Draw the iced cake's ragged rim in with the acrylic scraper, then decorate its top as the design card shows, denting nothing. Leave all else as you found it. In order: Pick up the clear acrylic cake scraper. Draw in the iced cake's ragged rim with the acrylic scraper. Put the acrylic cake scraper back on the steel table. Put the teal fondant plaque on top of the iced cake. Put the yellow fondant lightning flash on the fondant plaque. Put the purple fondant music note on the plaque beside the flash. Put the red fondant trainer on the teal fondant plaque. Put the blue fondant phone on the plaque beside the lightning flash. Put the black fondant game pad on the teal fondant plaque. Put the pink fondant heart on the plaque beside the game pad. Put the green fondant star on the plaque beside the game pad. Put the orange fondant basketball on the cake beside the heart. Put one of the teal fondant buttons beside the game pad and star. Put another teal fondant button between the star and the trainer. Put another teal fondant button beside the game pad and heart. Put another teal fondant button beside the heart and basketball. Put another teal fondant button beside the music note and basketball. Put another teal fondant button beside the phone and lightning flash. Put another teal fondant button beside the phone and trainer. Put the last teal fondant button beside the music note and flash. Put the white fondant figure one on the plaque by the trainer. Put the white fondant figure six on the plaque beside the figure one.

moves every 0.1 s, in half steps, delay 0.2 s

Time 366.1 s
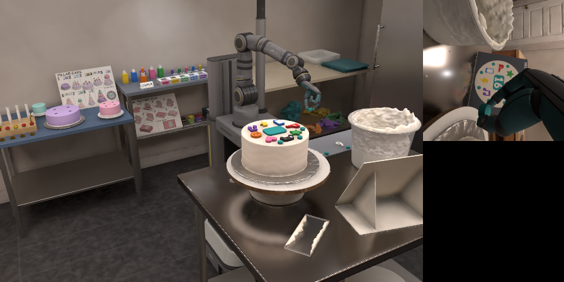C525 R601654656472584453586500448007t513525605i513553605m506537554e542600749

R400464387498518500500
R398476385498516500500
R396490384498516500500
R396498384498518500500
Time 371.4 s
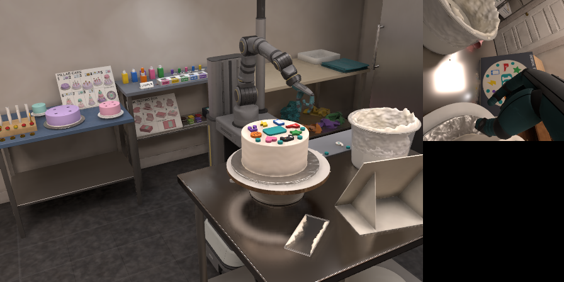C525 R594652643491598483590500456013t513521605i513558606m506536562e546601732

R572612565521476492500
R572614565523476493500
R572614565523476493500
R572614563523476493500
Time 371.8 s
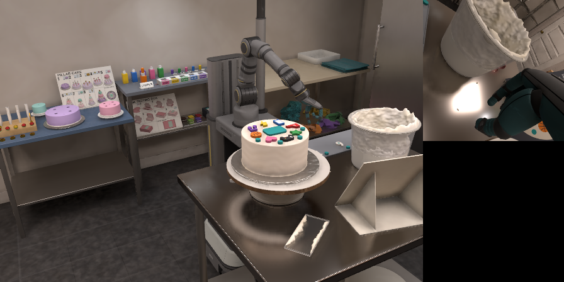C525 R608672655498600494595500470013t513521605i513558606m506536562e548602730

R569610562522476496500
R567604560520478496500
R559592554518480497500
R550580545516484497500
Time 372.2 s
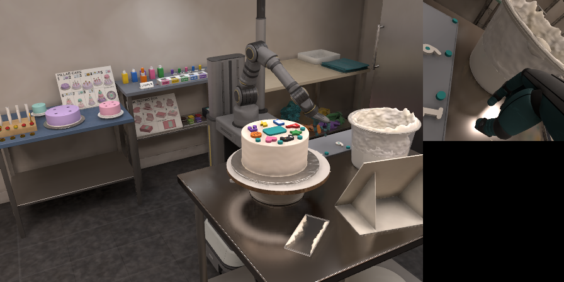C525 R621692667501600508599500484013t513521605i513558606m506536562e552605720

R539562535512486498500
R532546528510490498500
R518528517506494499500
hold
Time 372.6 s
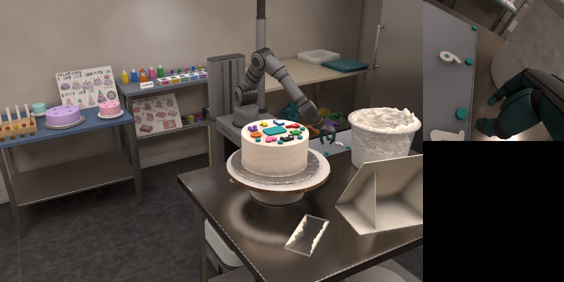C525 R630706675501599517600500494013t513521605i513558606m506536562e558612710

R500502500
hold
hold
R499512504t500498500i500501500
R500526508
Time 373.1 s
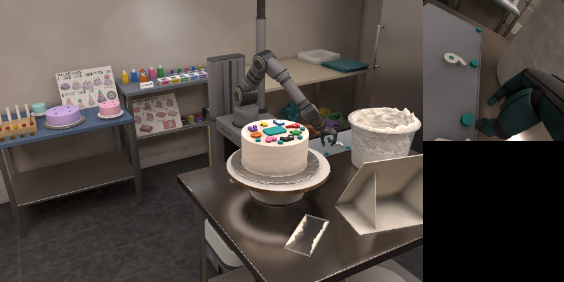C525 R632708677501598519600500496013t513521605i513558606m506536562e560614707

R499538515
R499538515
R498538511
R499532504
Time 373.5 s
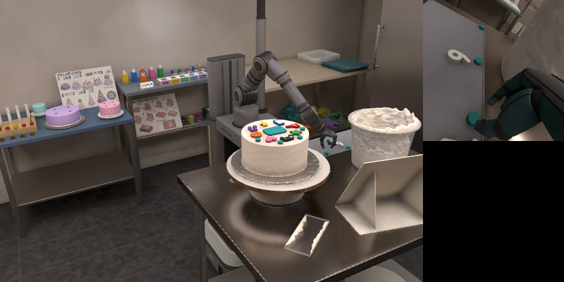C525 R632713679501598519600500496015t513520605i513559606m506536562e560615706

R498528500
R500520498
hold
hold
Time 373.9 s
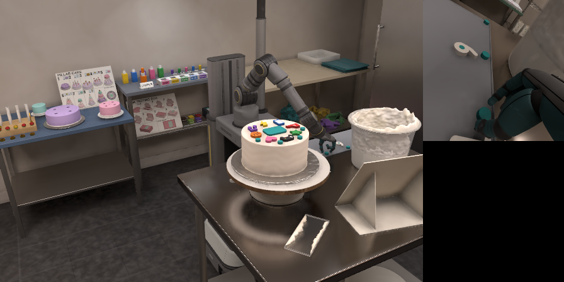C525 R632719680501598519600500496016t513520605i513559606m506536562e560618703

hold
Rt500504500i500496500
R498500498t500506500i500494500
Ri500494500
Rt500505500i500494500
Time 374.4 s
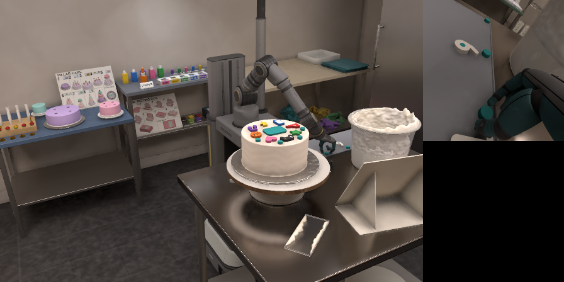C525 R632720680501598519600500496013t513521605i513557606m506536562e561619702

Rt500503500i500497500
Rt500504499i500495499
Rt501508498i502491497m500500498
Rt501511496i502488495m500500497
R500498500i502489496
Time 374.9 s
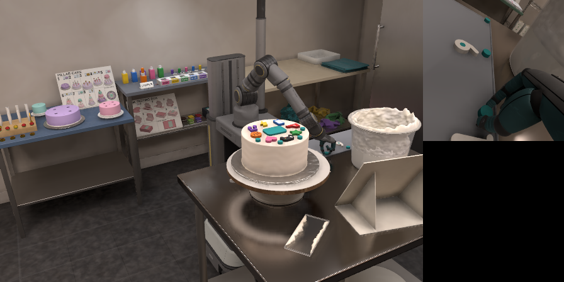C525 R632720679501598519600500496007t513525605i513553606m506536562e561619702

R500490500t501513496i502488496m500500497
R500482500m500500497
R498468500t501512497
R498460500m500500497
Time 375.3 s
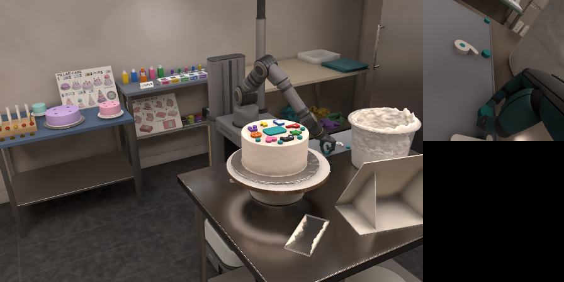C525 R632719679501598519600500496006t513525604i513552605m506536559e561619702

R498450498
R498448500
R500460500m500500498
hold
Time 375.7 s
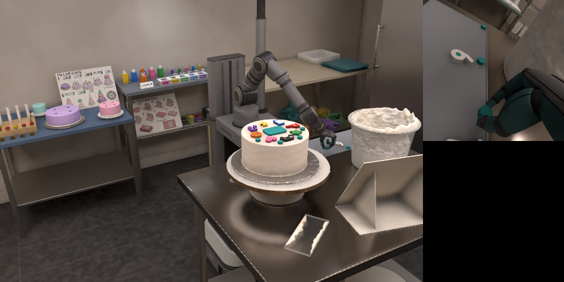C525 R632712679501598519600500496006t513525604i514552605m506536556e560615706

hold
Rm500501499
hold
R495496497
R487482488500504500500
R475464474500510500500
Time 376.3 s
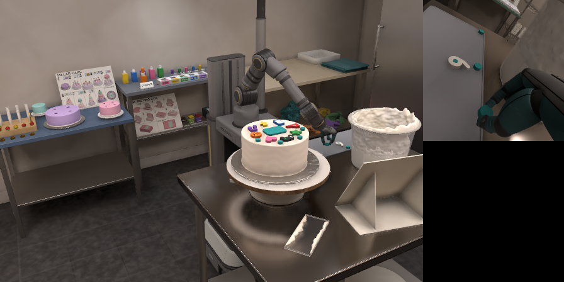C525 R632708680501598519600500496007t513525604i514552605m506537553e559613708

R457440459500520500500
R445420448500528500500
R435404437500534500500
R427394431500538500500
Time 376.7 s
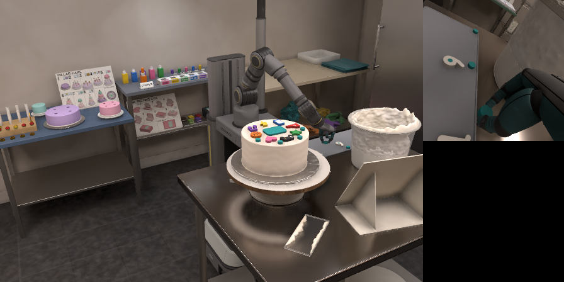C525 R628703676502598519600500490007t513525604i514552605m506537553e557611711

R425390427500540500500
R423388428500542500500
R425388427500542500500
R423388428502542502500
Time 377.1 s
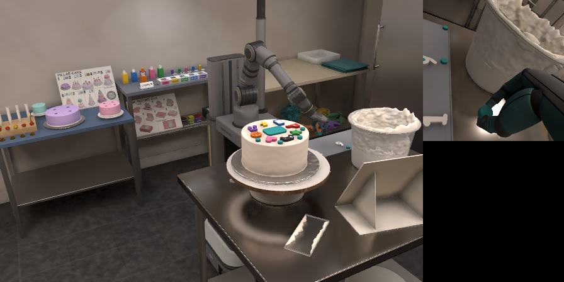C525 R616685665506598518595499469007t513525604i514552605m506537553e550605721

R425388427502540502500
R422390426500540500500
R418396424500540500500
R412404424500542500500
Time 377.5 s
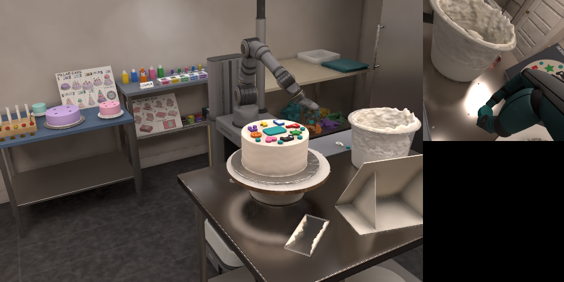C525 R603665652511598516584500445007t513525604i514552605m506537553e547602727

R399424424500542500500
R387446422500542500500
R373472425500540500500t502512497m500500499
R367490426500540500500
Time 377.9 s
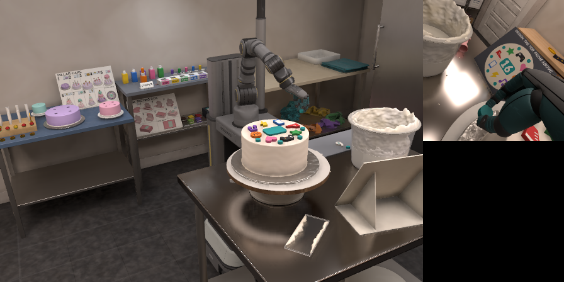C525 R587648639514598513567500426007t513525604i514552605m506537553e545602727

R366500429500540500500
R366504429500542502500
R366504429498542502500
R368504430498540502500
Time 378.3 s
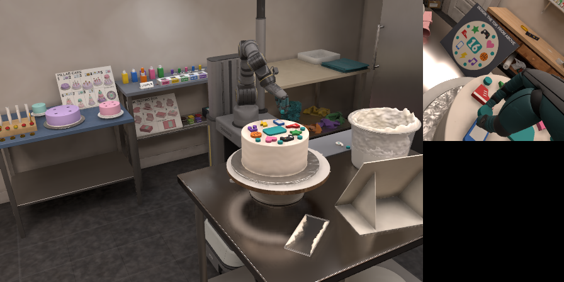C525 R565645626518598509547500412007t513525605i514552605m506537552e542604721

R377508434498534500500
R391516442500528500500
R415532453500518500500
R442542466498510500500
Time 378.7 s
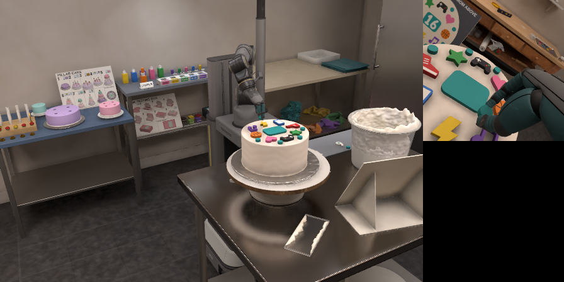C525 R541645614519598505525500403007t513525605i514552605m506537552e538608712

R470546481
R486540492
R498524498
hold
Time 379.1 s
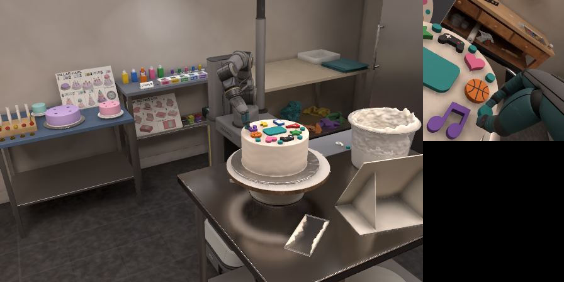C525 R529652607519598503516500401007t513525605i514552605m506537552e535613706

hold
hold
Rt501506499i500494499
R500500500t499500500i500499500
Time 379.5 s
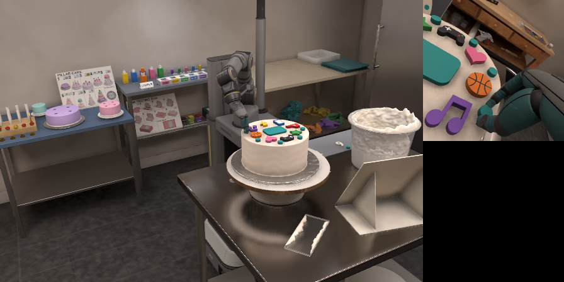C525 R529655607519598503516500401007t513525605i514552605m506537552e534613706

Rt500499500i500501500
Rt500498500i500501500
Rt500498500i500502500
Rt500497500i500503500
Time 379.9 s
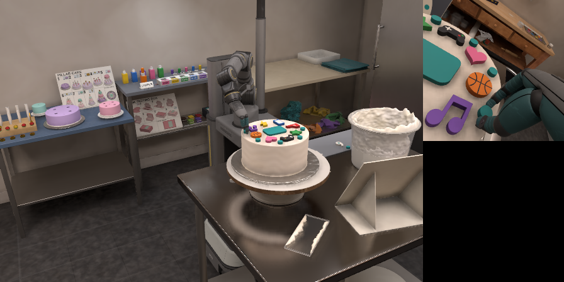C525 R529655607519598503516500401009t513524605i513553606m506537552e534613706

hold
Ri500503500m500499504
Rm500499505
Rm500500505
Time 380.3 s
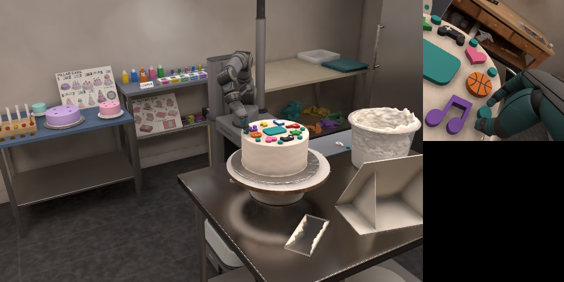C525 R529655607519598503516500401013t513521605i513556606m506537552e534613706

Rm499500505
Rm499500505
R502490500m500500502
R502474502m500500502
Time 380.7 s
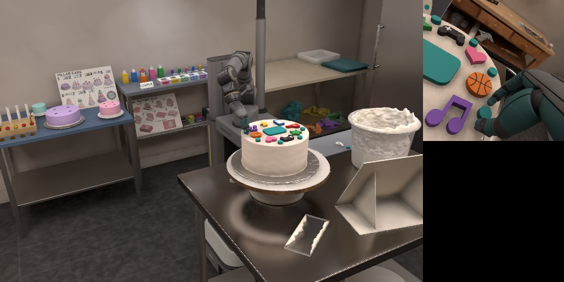C525 R529655607519598503516500401014t513521605i513558606m505536559e534613706

R515458513500496500500
R537448533500490502500m500500502
R565454559501480504500
R591468580499470506500
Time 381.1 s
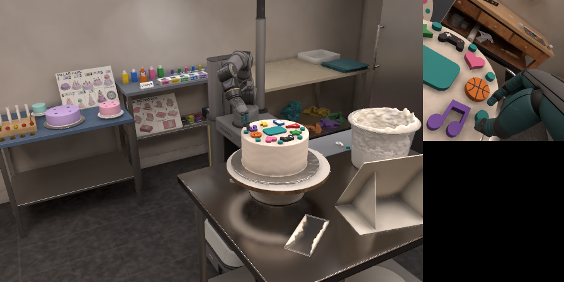C525 R530650608519598503517499402014t513521605i513558606m505536562e535612706

R604484594498460509500
R611492598498456509500
R613496600498452509500
R613498600498454509500
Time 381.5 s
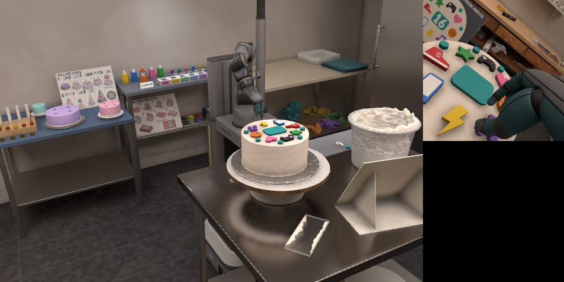C525 R545645622514599505535499407014t513521605i513558606m505536562e539605718

R614498602495452507500
R614498602495452507500
R613500600495452507500
R615508598495454507500
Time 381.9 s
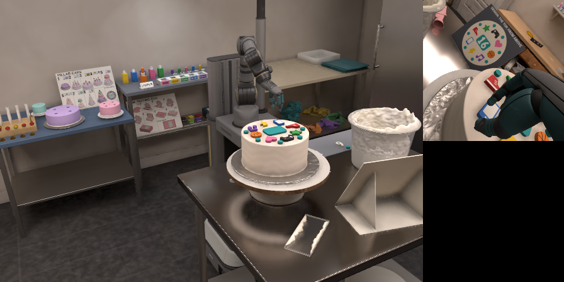C525 R565645640507600505560499420014t513521605i513558606m505536563e542601733

R616524591495454505500
R616542581495454505500
R613562569495452505500
R612578560493454504500
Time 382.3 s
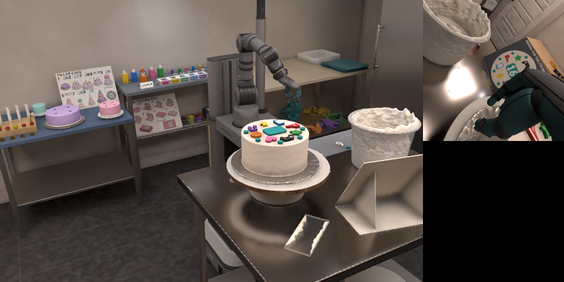C525 R586647657502600502580500440014t513521605i513558606m505536563e543600744

R610588554493454504500
R608590550492454502500
R608592550492454502500
R608592550492454500500
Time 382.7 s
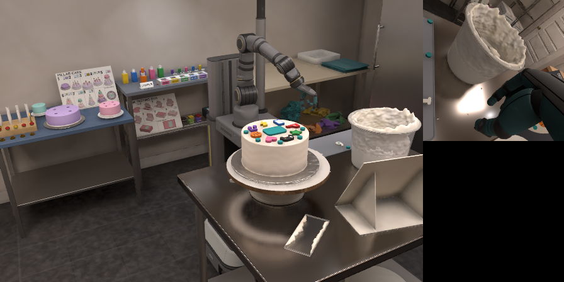C525 R606661668499600498594500465014t513521605i513558606m505536563e544600743

R608592550490454500500
R608592550490454500500
R608592550490454500500
R608590550491454498500
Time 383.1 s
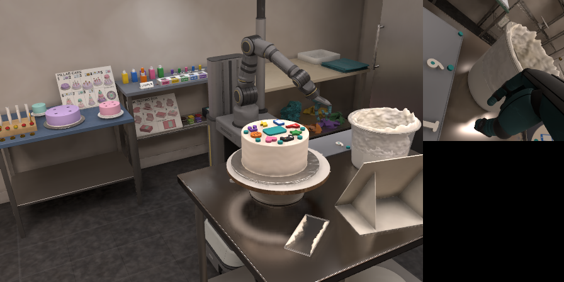C525 R625677677499600492600500493014t513521605i513558606m505536563e549601734

R603588549491454496500
R601586545491456496500
R592580541491460496500
R583570537493464495500
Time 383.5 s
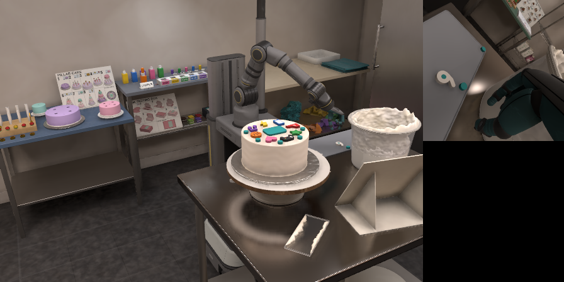C525 R644693685502599487598500522014t513521605i513558606m505536563e559606721

R567556530495470495500
R551544523495478497500
R533530514498486498500
R518516507498492498500
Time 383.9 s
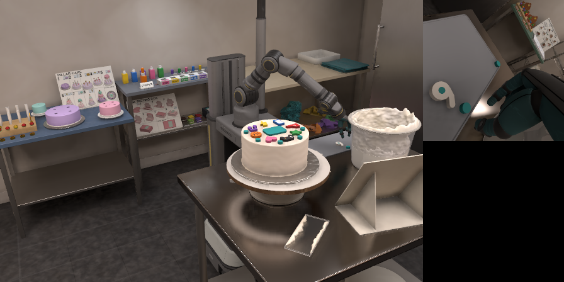C525 R658705692507598484591500542014t513521605i513558606m505536563e570616712

hold
hold
hold
hold
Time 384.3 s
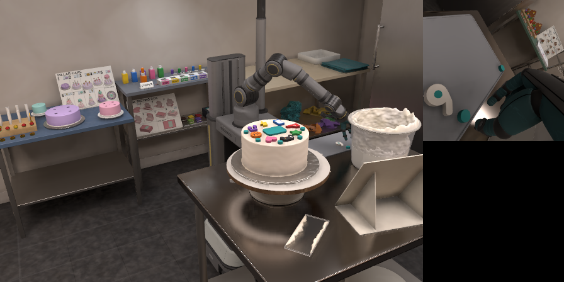C525 R662708693509598483588500547014t513521605i513558606m505536563e574620710

hold
R498498498
R497498496
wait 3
R498518500t500499500i500501500
R498538500
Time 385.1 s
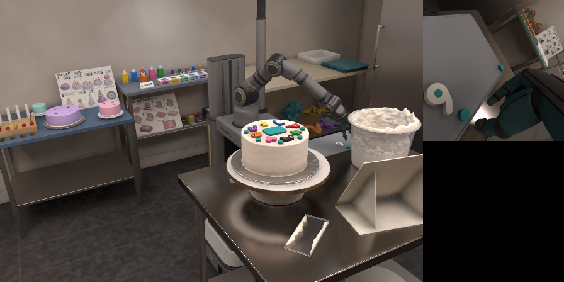C525 R662708693509598483589500547014t513521605i513558606m505536563e573620709

R500554498
R500552498
R500540498
R498526500
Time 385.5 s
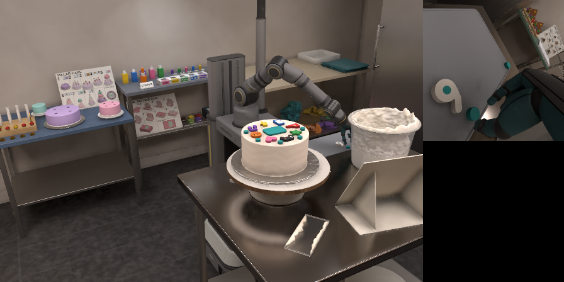C525 R662715693509598483589500546015t513520605i513559606m505536563e575622707

R498514500
hold
hold
hold
